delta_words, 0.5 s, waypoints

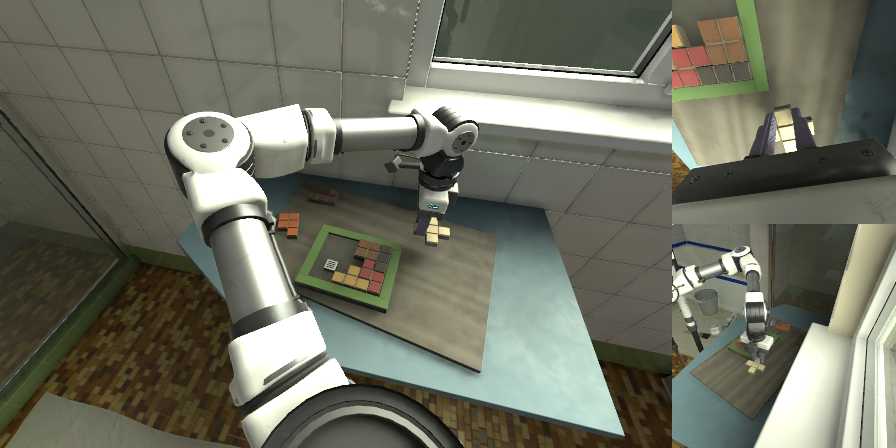R 185 470 439, 0 100 1, 21 -1 98, 23. Base. Camera 555, 0 73 68, 100 0 0

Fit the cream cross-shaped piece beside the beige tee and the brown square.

R left 135 down 5 near 33 cw 5 close 8 B500500500
